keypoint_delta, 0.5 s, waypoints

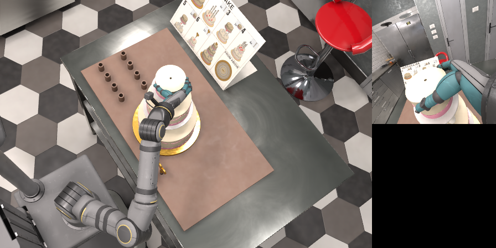R 50 1177 625, -24 44 87, 97 3 25, 81, tips 12 -12 103, 18 93 102, 3 92 105. Base. Camera 1570, 8 92 38, 100 -8 0

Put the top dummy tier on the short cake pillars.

R501503500503500501494500499t501524503i500478505m500481502 B500500500
